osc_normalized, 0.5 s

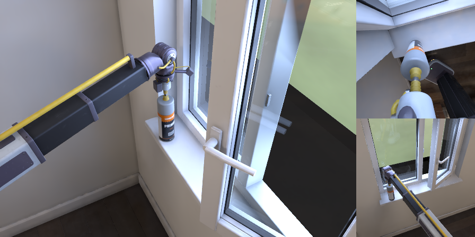R 775 -403 202, 1 0 -100, -70 -71 0, 40. Camera -152 -732 1010, 70 21 -68, 29 -96 0

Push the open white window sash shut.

[-0.438, -0.171, 0.462, -0.200, -0.308, 0.085, -1.00]
